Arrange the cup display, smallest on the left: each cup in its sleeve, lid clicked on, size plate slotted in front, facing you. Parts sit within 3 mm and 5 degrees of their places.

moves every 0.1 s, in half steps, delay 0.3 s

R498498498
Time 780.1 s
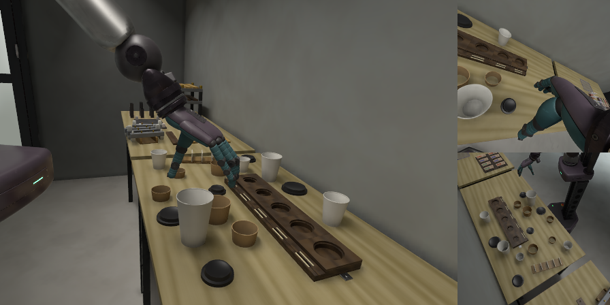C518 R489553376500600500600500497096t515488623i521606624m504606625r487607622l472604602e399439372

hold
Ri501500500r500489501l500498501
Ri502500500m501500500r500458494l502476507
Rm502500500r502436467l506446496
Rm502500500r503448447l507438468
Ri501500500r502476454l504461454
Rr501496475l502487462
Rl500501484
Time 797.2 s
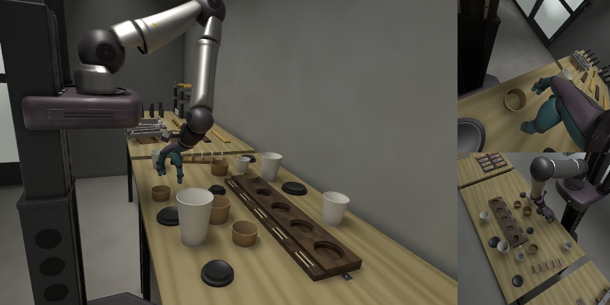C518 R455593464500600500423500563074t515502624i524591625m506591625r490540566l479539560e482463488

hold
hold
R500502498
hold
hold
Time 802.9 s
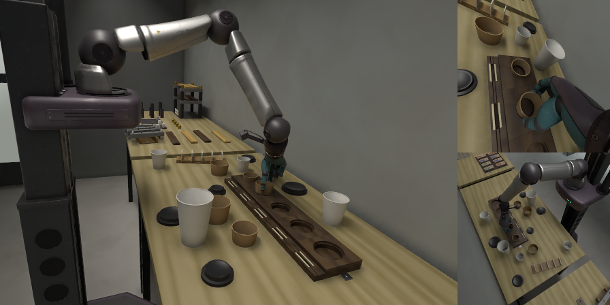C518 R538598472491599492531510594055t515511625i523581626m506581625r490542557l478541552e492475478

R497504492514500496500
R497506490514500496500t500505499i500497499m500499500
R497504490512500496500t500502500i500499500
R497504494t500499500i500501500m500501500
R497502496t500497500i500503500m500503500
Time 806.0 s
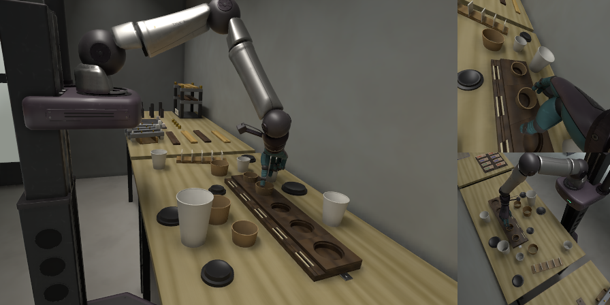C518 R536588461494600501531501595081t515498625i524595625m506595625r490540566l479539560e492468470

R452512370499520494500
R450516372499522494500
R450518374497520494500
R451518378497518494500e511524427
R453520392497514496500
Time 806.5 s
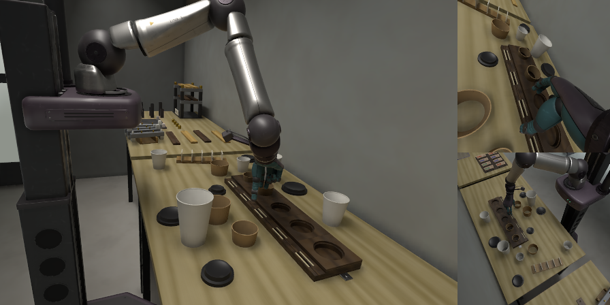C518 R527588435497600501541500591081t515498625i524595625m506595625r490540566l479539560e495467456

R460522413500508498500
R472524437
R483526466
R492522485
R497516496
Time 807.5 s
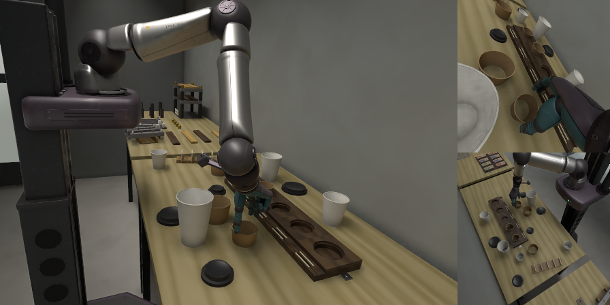C518 R517596409500600500550500586081t515498625i524595625m506595625r490540566l479539560e498476436

R498506500m500499500
R498514500t500504500i500498500m500497500r500500499l500500499
R496524501t500502500m500499500r500501500l500501500
R496528501t500503500i500498500m500498500r500500499l500500499
R498528500t500503500i500496500m500495500r500500501l500500501
R500522500i500495500
R498516500t500503500i500495500m500495500
R498510500t500503500i500495500m500496500
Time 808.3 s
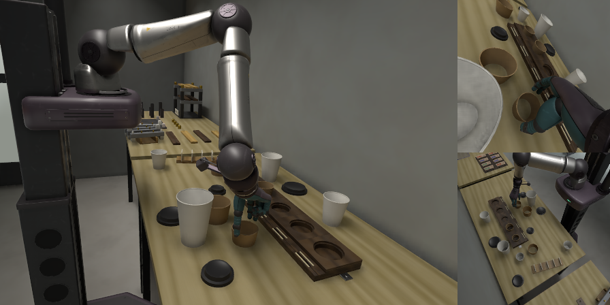C518 R517600409500600500550500586077t515501625i524593625m506593625r490540566l479539559e499478436

R498506500t500503500
R498500500t500503500
R498492500t500502500r500500499l500500499
R498482502t500506500i500497500m500497500r500500497l501500497
R508466511
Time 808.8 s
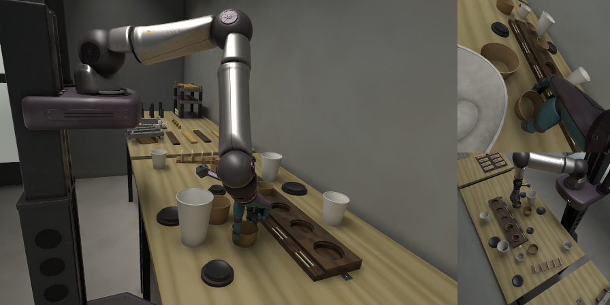C518 R517603409500600500550500586067t515504625i523587625m506587625r490540567l478539560e499481435

R520454525t500507500i500496500m500496500r500500497
R540448549498500500500i500496500m500495500r500500497l501500497
R557448568496500501500t500507500i500496500r500500497
R570456586494500503500i500496500r500500497
R577466595494500503500r500500497l500500498
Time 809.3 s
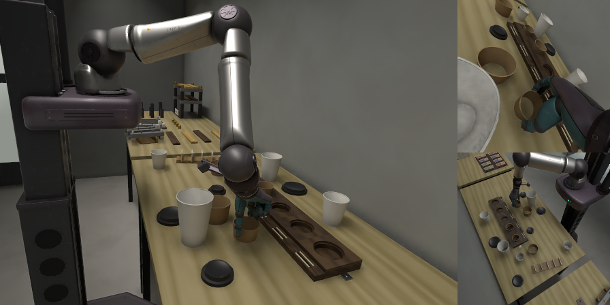C518 R518599411500600500551500586064t515506625i524585625m506586625r490540564l479539557e499478437

R580476603494500503500
R580484603494500503500
R578492599494500503500t501507500r500501499l500501499
R571500592494500503500
R558510576494500503500
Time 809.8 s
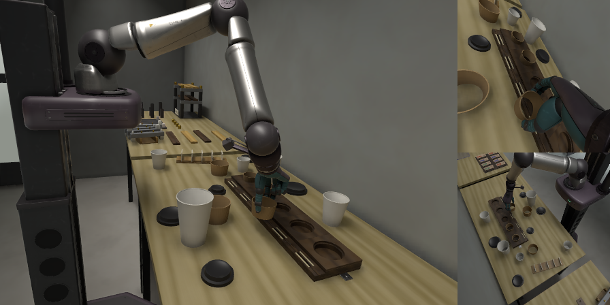C518 R532591427498600497550504586062t515507625i524584625m506584625r490540559l479539554e497470451

R543516556t500506500r499501499l500501499
R525520533t500505500
R512520514t500504500i500498500m500497499r499501500l500501500
R503516504m500498499r500501501l500500501
R500510500t500503500
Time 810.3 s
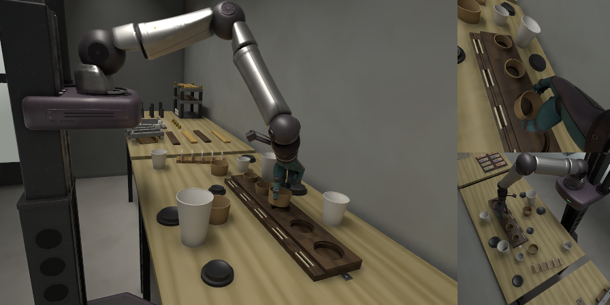C518 R546592445495600493550508586062t515507625i524584625m506584625r490541558l479540553e496472463

Rr500500502l501499502
Rt500504500m500498500
Rt500506500i499497500m500497500
Rr500500499
Rl500500499
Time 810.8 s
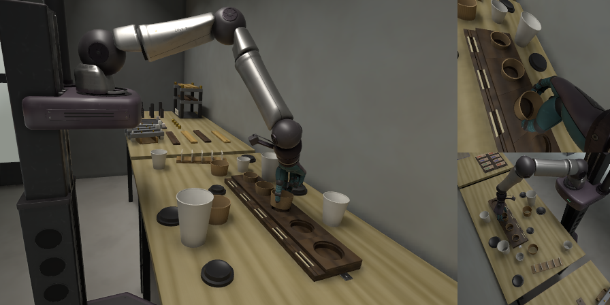C518 R548595447495600493550509586062t515507624i524584625m506584625r490542559l478541554e497475464

Ri500497500
R498502500500500498500
R498508500499500496500t500505500i500498500
R498510500t500504500r500500501l500500501
R500510500
R500504502500500498500m500498500
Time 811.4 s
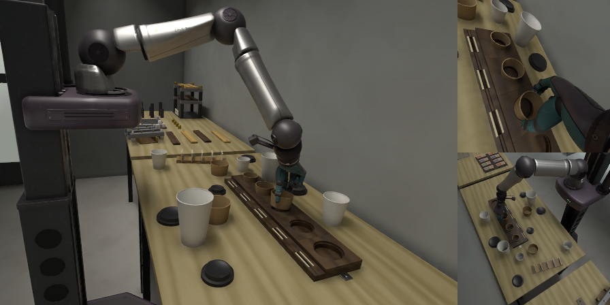C518 R548595447496600493550508586062t515507624i523584625m506584625r490541559l478540554e497475464

R503502506r500500501l501500501
R501500504502500498500t500504500
R500500500505500495500r500500501
R497502494509500495500
R495504493511500492500
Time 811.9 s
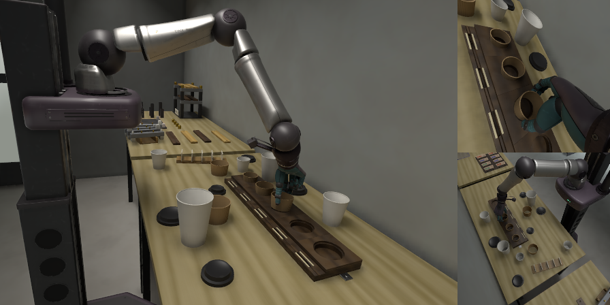C518 R549597447497600492550508586062t515506624i523584625m506584625r490541560l478540555e497476464

R493506493509500495500t500502500i500499500m500499500
R493506495507500495500t500501500i500499500m500499500
Rt500498500i500502500m500502500
Rt500496500i500505500m500505500
Rt500490500i500513500m500513500r500500501l500500501
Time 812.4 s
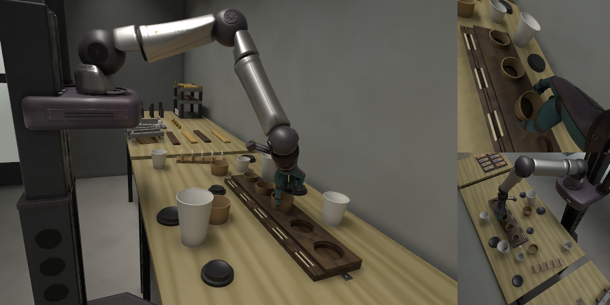C518 R549597447501600498551501586062t515506624i523584625m506584625r490541561l479540555e498477460

Rt500490500i500512500m500512500r500500502l500500502
Rt500494500m500508500
Rt500499500r500500502l500500502
Rr500500502
R498488498
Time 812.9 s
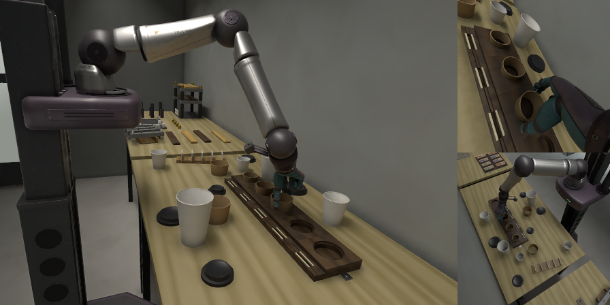C518 R548598447502600499551499586083t515497624i524595626m506595625r490541562l479540556e498477459

R498476500l500500501
R498460500r500499501
R495452507t500499500i500501500m500501500
R485452522r500499501l501499501
R473458547
R457470575
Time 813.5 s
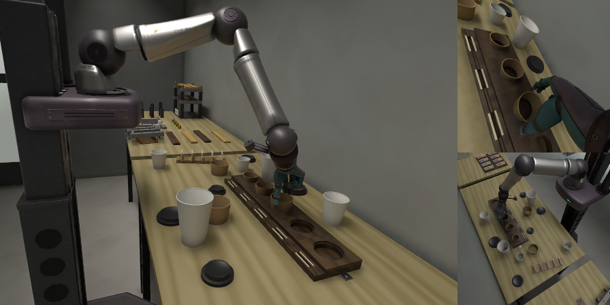C518 R548595447502600499551499586086t515496624i524597626m506597625r490541565l478540559e497475460

R444480598500502502500
R434488613500504502500e460458571
R427492618500506502500e456460571
R423496619500506502500e452462572
R421498617500506502500
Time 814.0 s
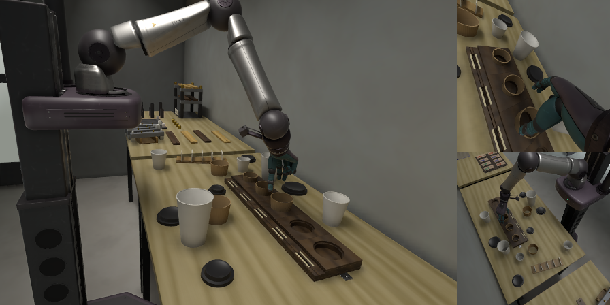C518 R543587457502600499551499586088t515495624i524598625m507598625r490540566l479539560e492465467

R418500616500506502500
R416500616500508502500
R416500616
R414502614500506502500e440482570
R416504614500506502500e436488572
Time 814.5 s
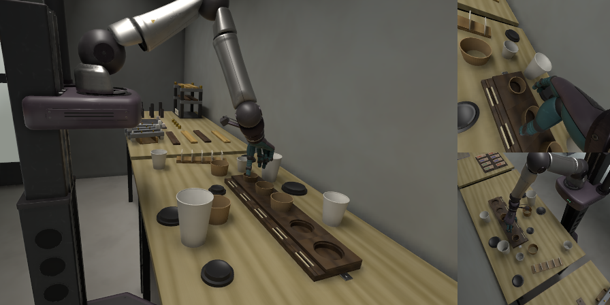C518 R528587482501600499555500584088t515495624i524598625m507598625r490540566l479539560e483457481

R416506614500506502500e433494575
R418510612500506500500
R423512605
R435518589
R450522570
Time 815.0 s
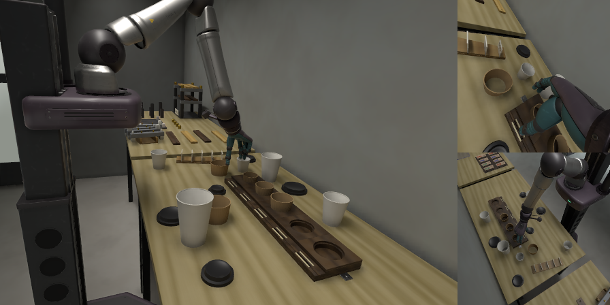C518 R511587506500600499559501581088t515495624i524598625m507598625r490540566l479539560e470453495

R468526543
R483524523
R493518507
R498512500502500500500
hold
